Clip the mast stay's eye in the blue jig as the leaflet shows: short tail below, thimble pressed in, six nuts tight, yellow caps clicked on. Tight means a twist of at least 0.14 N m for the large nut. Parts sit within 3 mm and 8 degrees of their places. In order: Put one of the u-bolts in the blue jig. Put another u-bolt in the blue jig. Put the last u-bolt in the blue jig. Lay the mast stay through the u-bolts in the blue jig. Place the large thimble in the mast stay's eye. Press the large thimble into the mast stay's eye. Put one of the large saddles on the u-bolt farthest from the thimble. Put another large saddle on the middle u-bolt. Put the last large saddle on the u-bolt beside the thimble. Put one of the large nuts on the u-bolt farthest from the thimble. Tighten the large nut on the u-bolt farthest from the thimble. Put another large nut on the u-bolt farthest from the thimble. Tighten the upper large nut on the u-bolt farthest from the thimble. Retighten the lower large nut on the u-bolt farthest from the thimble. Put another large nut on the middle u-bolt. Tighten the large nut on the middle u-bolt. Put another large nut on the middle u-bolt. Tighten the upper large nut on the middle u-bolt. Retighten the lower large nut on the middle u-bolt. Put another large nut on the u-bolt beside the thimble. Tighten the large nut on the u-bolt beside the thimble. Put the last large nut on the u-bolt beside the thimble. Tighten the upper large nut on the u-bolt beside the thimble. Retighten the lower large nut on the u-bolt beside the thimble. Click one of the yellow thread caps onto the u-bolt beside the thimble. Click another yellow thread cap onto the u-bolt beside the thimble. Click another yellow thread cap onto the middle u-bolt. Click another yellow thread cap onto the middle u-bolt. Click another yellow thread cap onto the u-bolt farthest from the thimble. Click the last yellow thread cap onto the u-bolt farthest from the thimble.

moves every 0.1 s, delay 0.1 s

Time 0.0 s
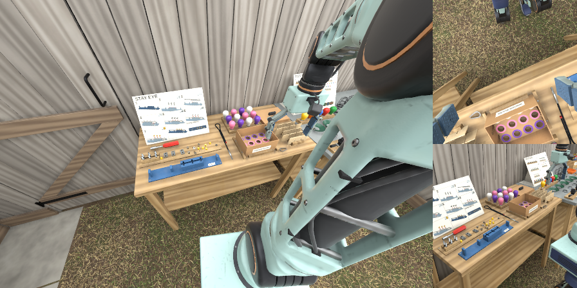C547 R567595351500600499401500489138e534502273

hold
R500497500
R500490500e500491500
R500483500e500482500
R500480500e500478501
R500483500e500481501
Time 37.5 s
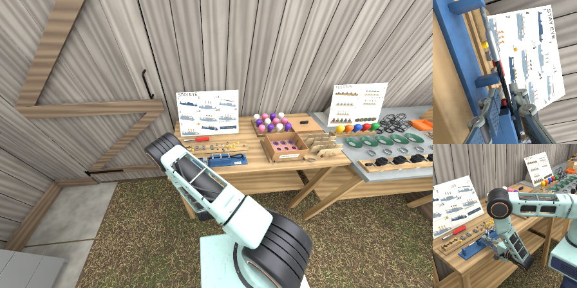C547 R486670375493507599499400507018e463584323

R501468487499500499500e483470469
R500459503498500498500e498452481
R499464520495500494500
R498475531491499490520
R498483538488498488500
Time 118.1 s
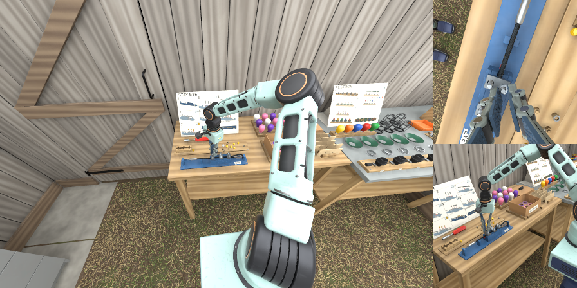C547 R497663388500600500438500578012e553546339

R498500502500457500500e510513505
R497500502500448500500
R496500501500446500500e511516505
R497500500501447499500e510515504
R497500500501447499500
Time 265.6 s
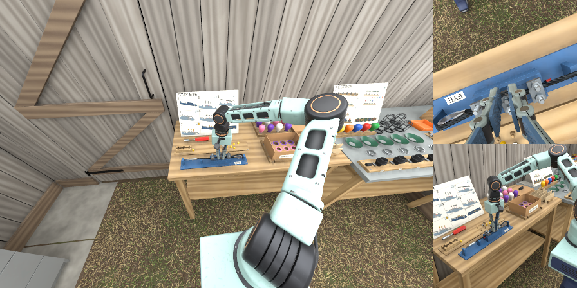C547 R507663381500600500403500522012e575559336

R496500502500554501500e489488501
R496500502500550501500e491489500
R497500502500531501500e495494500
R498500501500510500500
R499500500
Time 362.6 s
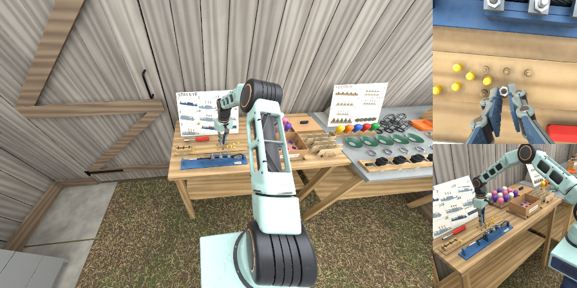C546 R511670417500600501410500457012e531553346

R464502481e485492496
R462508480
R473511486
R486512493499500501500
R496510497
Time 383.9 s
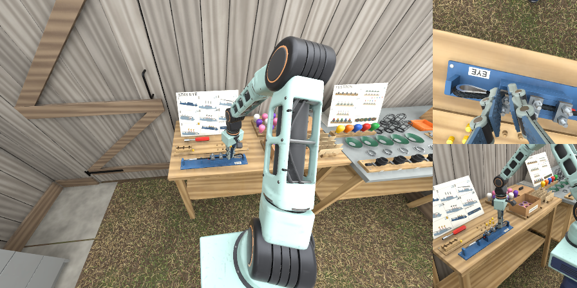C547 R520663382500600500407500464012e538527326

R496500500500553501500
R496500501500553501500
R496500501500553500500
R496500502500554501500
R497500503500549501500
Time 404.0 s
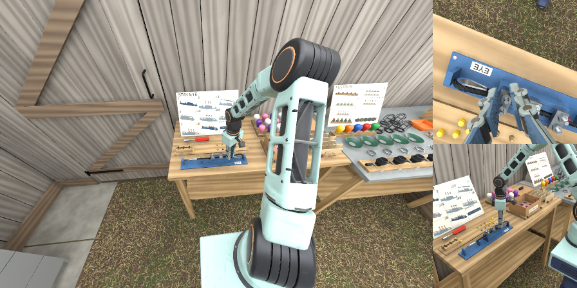C547 R521663383500600500441500420018e546529327

R500500500500493500491
R498500498500521500500
R497500497500543500500
R497500498500553500500
R496500499500554501500
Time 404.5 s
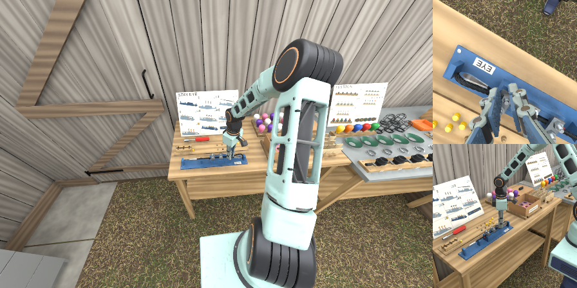C547 R521663382500600500422500437014e540527327

R496500500500553501495
R496500500500553500500
R496500500500553500500
R496500501500552501500
R497500502500552501500
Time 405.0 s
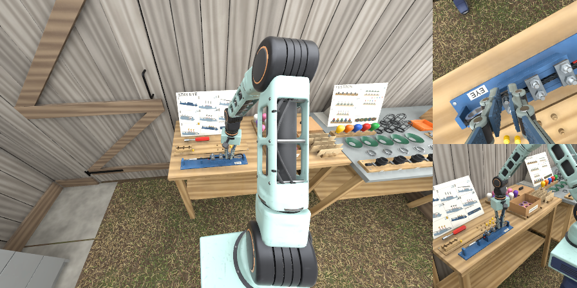C547 R519663382500600500406500533013e529526326

R497500503500550500500
R498500502500532500500
R499500501501507500510
R501500499501479500505e512498500
R502500498500457500500
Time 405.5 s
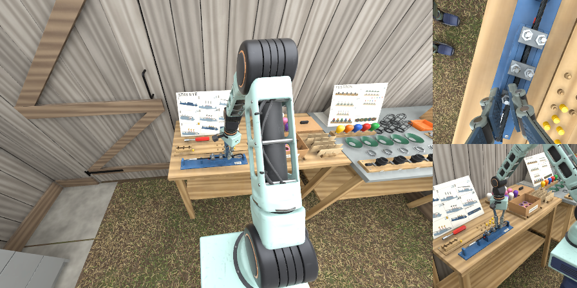C547 R518663383500600500438500578013e523526326

R504500498500448500500
R504500498500446500500
R504500499500448500500
R504500500500447499500
R504500501500447499500
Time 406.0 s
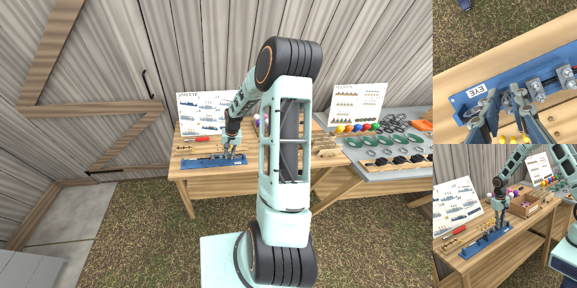C547 R520663382500600500401500488018e536527326

R504500502500447500500
R504500503500447500500
R503500503500450500500
R501500502500470500500
R500500500500494500491
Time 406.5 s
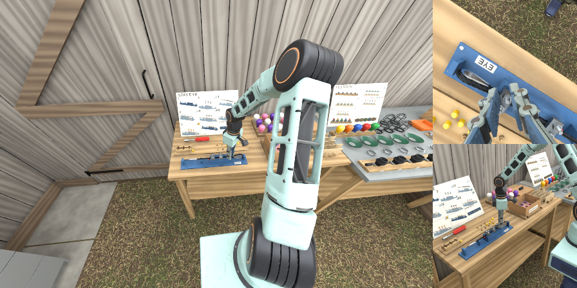C547 R522663383500600500452500412018e546529327

R498500499500521500500
R497500497500543500500
R497500498500552500500
R497500498500553500500e483496498
R497500499500553501500
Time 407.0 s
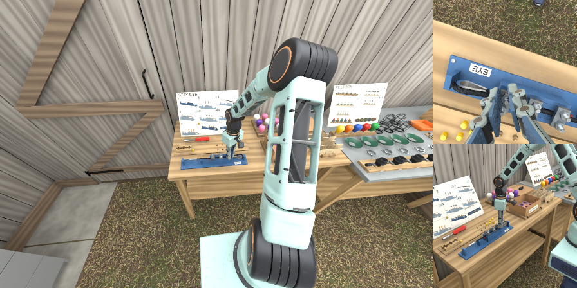C547 R521663382500600500416500445013e540527327

R496500500500553501496
R496500500500553500500
R496500501500554500500
R496500502500553501500
R497500503500550501500
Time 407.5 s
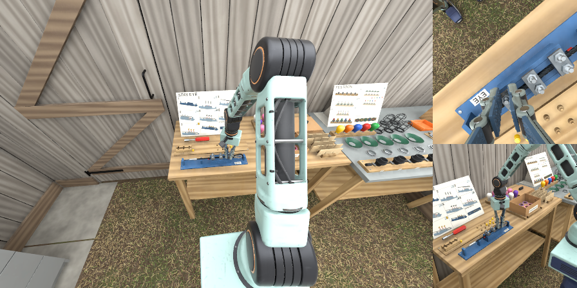C547 R519663382500600500414500551013e527526326

R498500502500531500500
R499500501501511500500
hold
hold
R501500499500477500510
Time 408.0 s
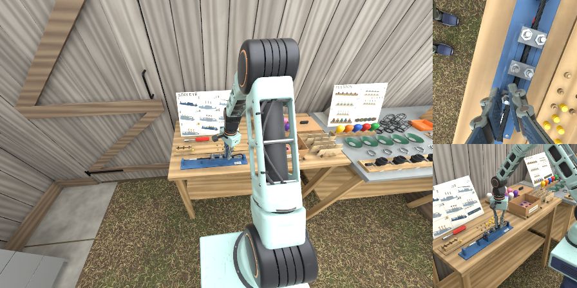C547 R518663383500600500439500579013e524526326

R502500498500455500505
R503500498500446500500
R504500499500446500500
R504500499500446499500
R504500500500446499500
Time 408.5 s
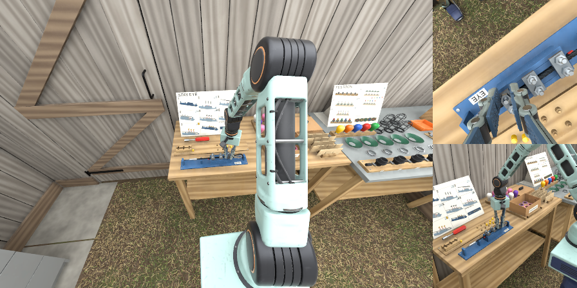C547 R519663382500600500402500518018e532526326

R504500501500446500500
R504500502500446500500
R503500502500448499500e523506503
R502500503500450499500
R502500502500470500500
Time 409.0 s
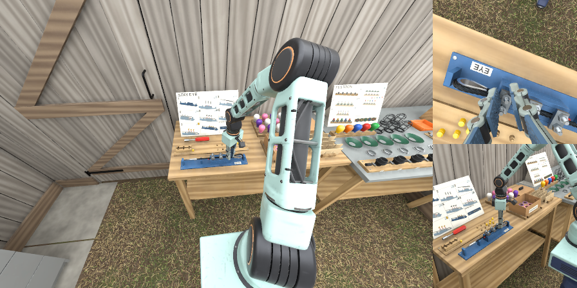C547 R521663383500600500440500420018e546529328

R500500500500493500491
R498500498500519500500
R497500498500539501500
R497500498500549501500
R497500499500550501500
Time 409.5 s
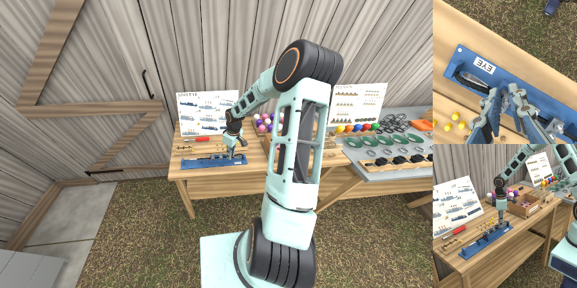C547 R521663382500600500425500434014e541528327

R497500499500550500494
R496500500500550500500
R496500501500550501500
R497500501500546501504
R498500501500529500500
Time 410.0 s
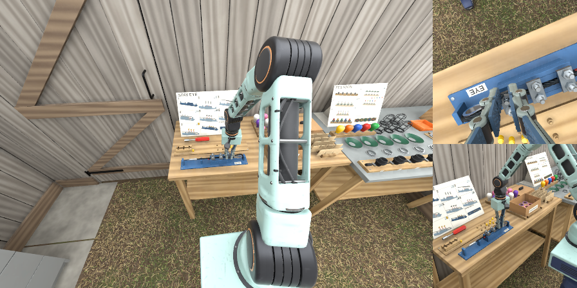C547 R519663382500600500403500523014e530526326

R500500501500509500500
hold
hold
hold
hold
R502500501501480500510
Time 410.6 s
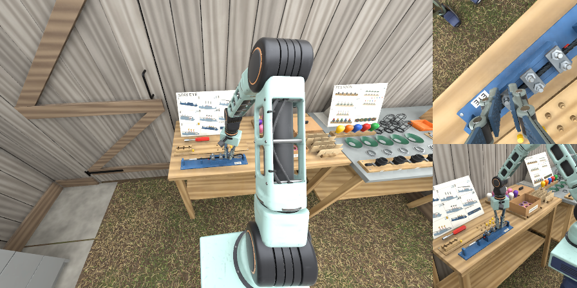C547 R519663382500600499407500538014e530526326

R503500502501463500493
R502500501500473500492
R500500500500490500477
hold
hold
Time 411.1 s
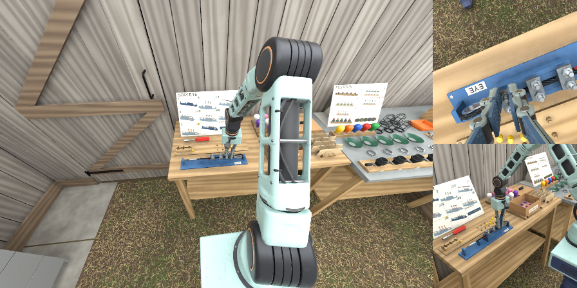C547 R520663382500600500400500503013e534526326

hold
hold
hold
R499500500500513500500
R499500500500526500500
R498500501500530500500
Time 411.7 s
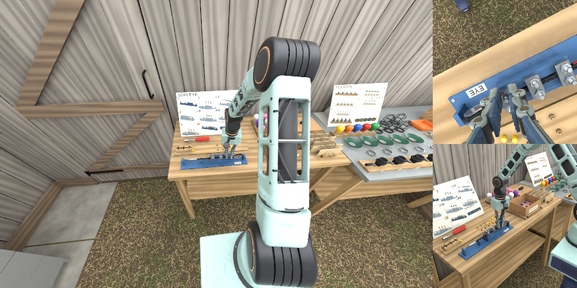C547 R519663382500600500401500516012e532526326

R499500501499529500500
R499500501500518500500
R500500500500507500500
R500500500
R500500500500500500500
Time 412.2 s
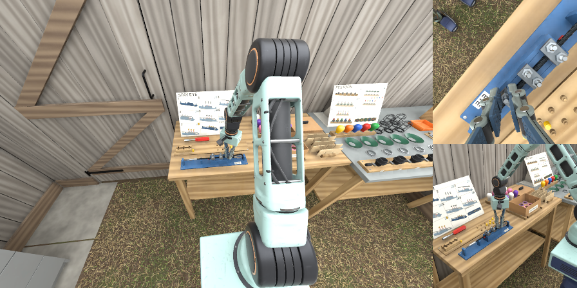C547 R519663383500600500412500548012e528526326

R500500500500497500510
R501500500500480500506e511501500
R502500499500463500500
R503500499500454500500
R502500500500453500500
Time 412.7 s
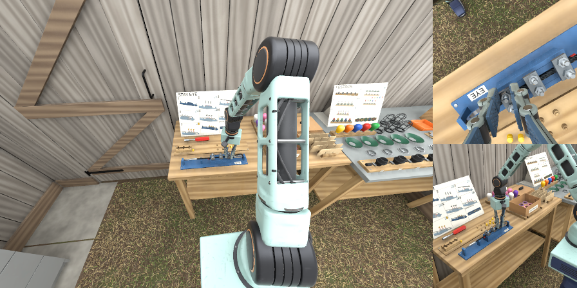C547 R519663382500600500401500512018e532526326

R502500500500453499500
R503500501500458499482
R502500500500474500500
hold
R500500500500499500500
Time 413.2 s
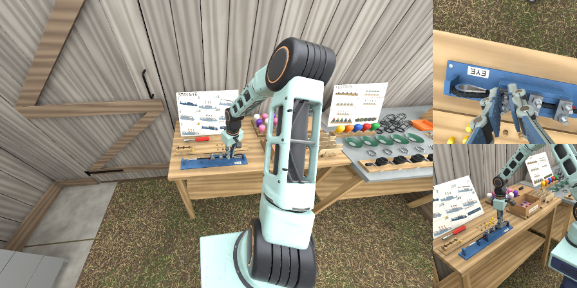C547 R520663383500600500416500446013e540528327

hold
hold
R500500500500514500500
R499500500500529500500
R498500500500535500500
R498500500500533500500
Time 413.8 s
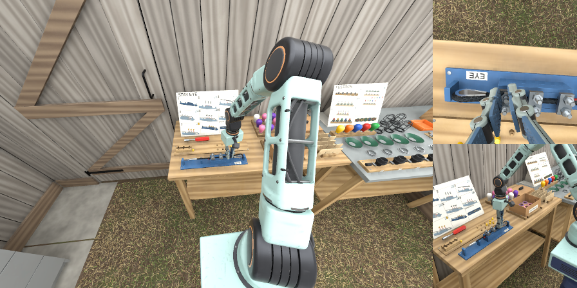C547 R520663383500600500404500471012e536527327

R499500500500521500500
hold
hold
R499500500500515500500
R499500501500529500500
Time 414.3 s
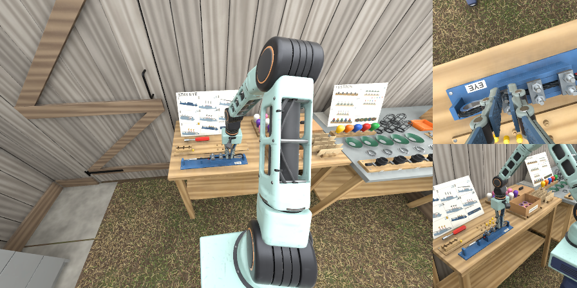C547 R520663382500600500400500498012e533526326

R498500501500534500500
R498500501500533500500e492499500
R499500501500521500500
R500500500500507501500
hold
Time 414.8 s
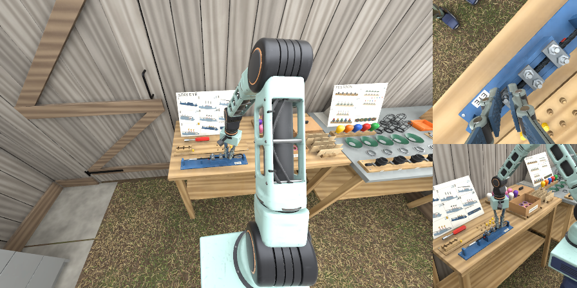C547 R519663383500600500411501545013e530526326

hold
R500500500500501500510
R500500500500501500506
hold
hold
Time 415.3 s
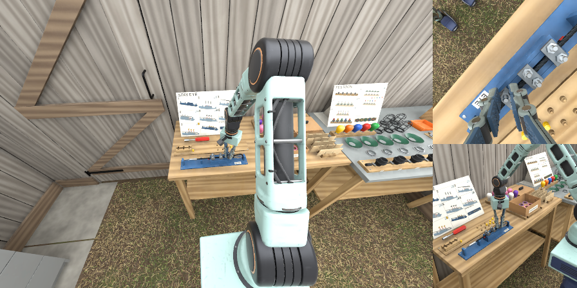C547 R519663383500600500411500546019e530526326

hold
hold
R500493500
R500485500500497500500
R499485502500484500500
R499491505500469499500
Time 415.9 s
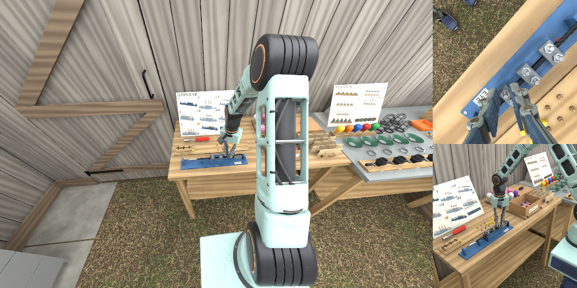C547 R519659383500600500409500542019e530525325

R499496507500459499500
R499499508500454500500
R499500508500452500500
R499501508500452500500
R499500508500452500500
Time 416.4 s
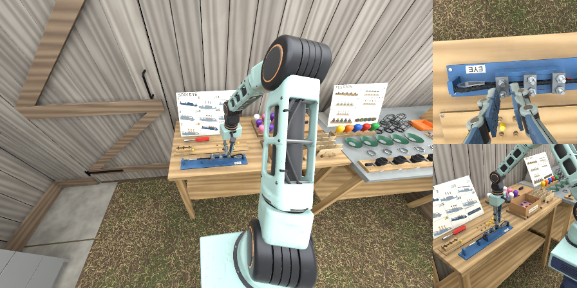C547 R518658387500600500411500454019e538527327

R499501507500453500500
R499506505501467500500
R499513502500483500500
R499513501500493500500
R500511501
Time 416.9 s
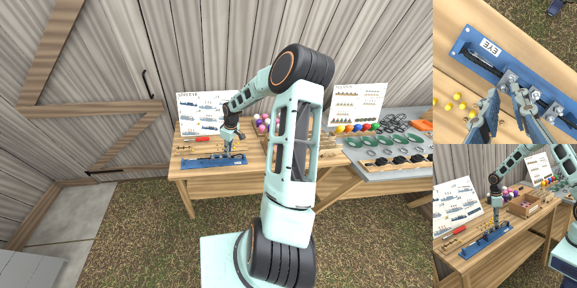C547 R518661389500600499446499416019e543531330

hold
R500505500
hold
hold
R501505501501500500481
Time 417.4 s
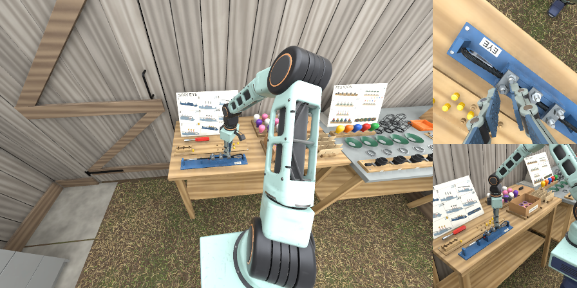C546 R518662390500600499446500416019e543532331

hold
hold
hold
hold
hold
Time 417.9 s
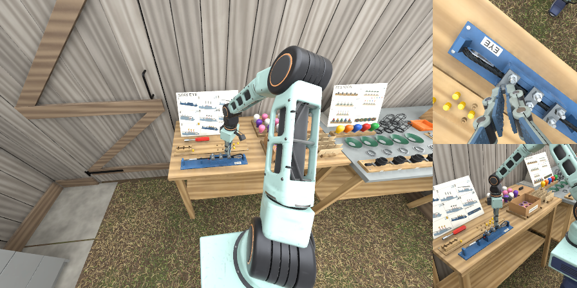C546 R518662390500600500447500415006e543532331

hold
hold
R500505499500500500512
hold
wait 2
R500504499499501500500
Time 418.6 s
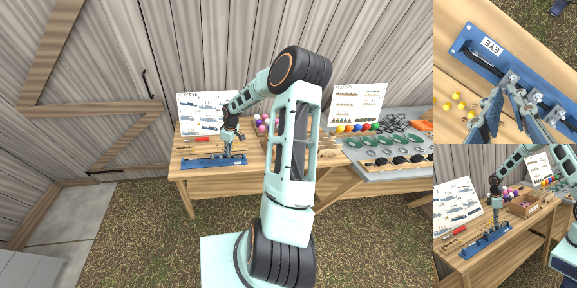C546 R518662390500600501447501415016e543532331

hold
R500504500500508500500
R501504500500522500500
R501504501500532501500
R502504501499535501500
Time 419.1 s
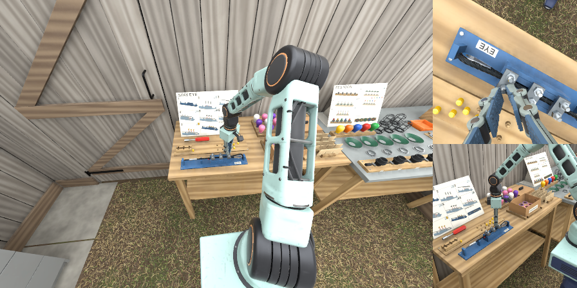C546 R518662390500600500430501428016e541531331

R502505500499528500500
R501507500500515500500
R500508499
hold
R500507499499501500497
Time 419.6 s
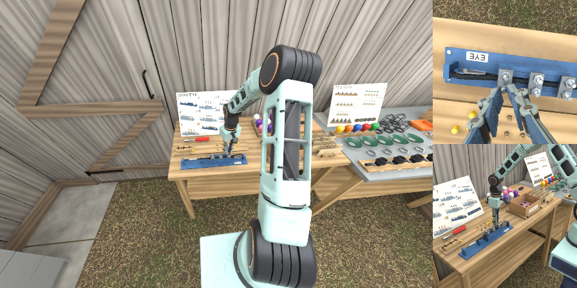C546 R518662391500600501412500453017e538531331

R500507499499501500508
R500507499500500500490
hold
hold
R500508499499501501508
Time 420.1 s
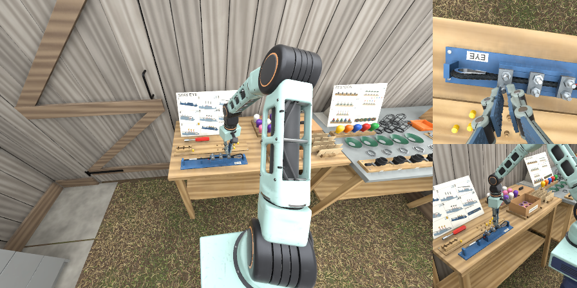C546 R518662391501600501412501453007e537531331

hold
hold
R500505499
R500502499
R500499499
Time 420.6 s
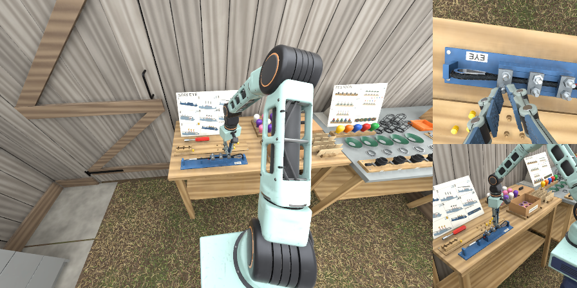C547 R518662390500600500412500453016e538531330

R500495499500500500504
R500491499
R500488500
R500492500
hold
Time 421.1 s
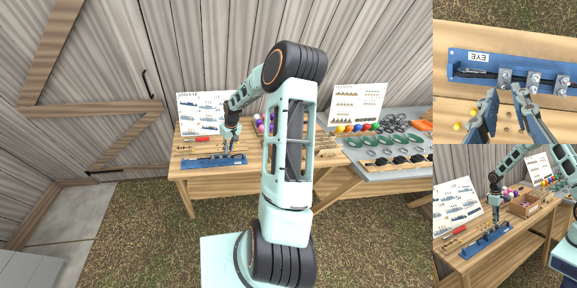C547 R519658390500600500412500453022e538529328

hold
hold
hold
R500501500500504500500
R500502501500509500500
R501504501500513500500
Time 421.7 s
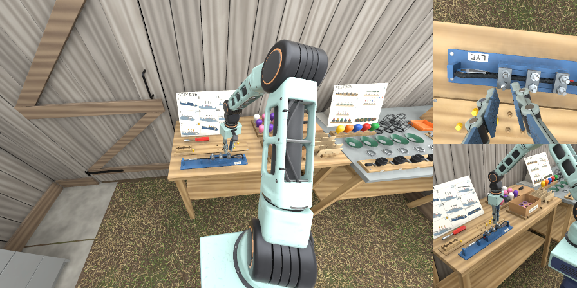C547 R518658390500600500409500459022e537529328

R501505501500516500500
R501507500500514500500
R500508500500510500500
R500509500500505500500
R500507501
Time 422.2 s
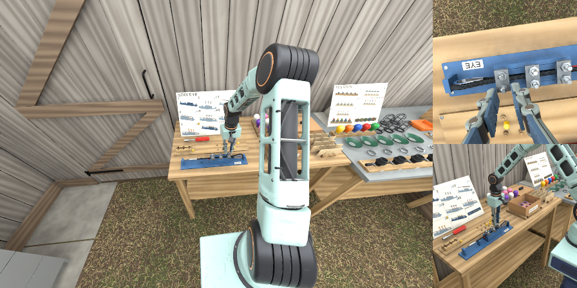C547 R519662390500600500402500479022e535530330

hold
hold
hold
R500500500500500500478
hold
hold
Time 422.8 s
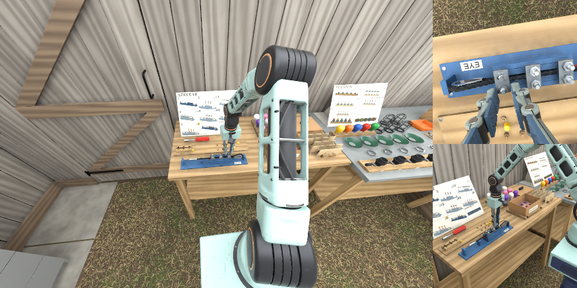C547 R519663391500600500402500479019e535531330

hold
hold
hold
R500500499
hold
hold
